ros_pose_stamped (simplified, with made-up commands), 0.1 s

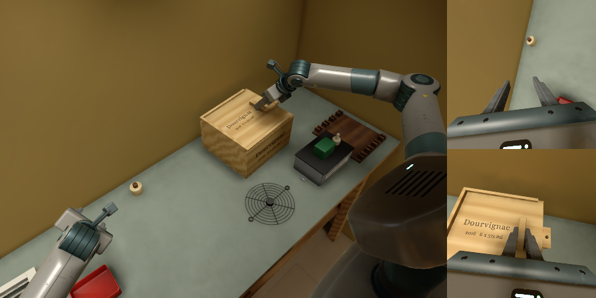R 741 -460 176, 57 4 -82, 7 -100 0, 19. L 704 267 184, 68 -18 -71, -71 -37 -60, 63. Base. Camera 84 285 989, 52 -44 -73, -66 -75 -2
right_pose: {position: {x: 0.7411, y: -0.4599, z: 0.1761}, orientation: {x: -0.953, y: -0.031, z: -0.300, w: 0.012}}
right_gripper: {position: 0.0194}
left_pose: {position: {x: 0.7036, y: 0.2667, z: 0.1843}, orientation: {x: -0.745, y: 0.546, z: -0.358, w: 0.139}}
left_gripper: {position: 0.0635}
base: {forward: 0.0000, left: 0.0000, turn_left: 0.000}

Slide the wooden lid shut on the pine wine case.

right_pose: {position: {x: 0.7403, y: -0.4592, z: 0.1791}, orientation: {x: -0.953, y: -0.030, z: -0.300, w: 0.013}}
right_gripper: {position: 0.0325}
left_pose: {position: {x: 0.7034, y: 0.2669, z: 0.1843}, orientation: {x: -0.745, y: 0.545, z: -0.358, w: 0.138}}
base: {forward: 0.0000, left: 0.0001, turn_left: 0.000}
